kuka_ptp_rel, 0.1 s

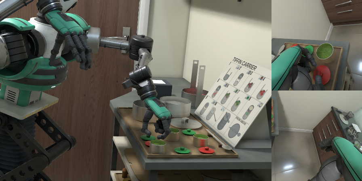R joints 121 100 -58 137 -81 102 -133, 327 -335 311, -1 0 -100, 98 -18 -1, 96, tips 15 -12 123, 21 106 124, 4 106 125, -13 107 122, -28 104 102. L joints 97 26 -97 103 53 -62 73, 520 -58 34, -6 -11 -99, -95 30 2, 13, tips 17 -27 107, 17 -67 108, 6 -44 74, -10 -40 66, -21 -39 59. Torso joints 185. Base. Camera 838 -1458 535, -26 94 -23, 95 29 8

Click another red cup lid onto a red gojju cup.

L: PTP_REL {A1 -0.48, A2 -0.12, A3 -0.26, A4 -0.12, A5 -0.65, A6 0.24, A7 0.29}
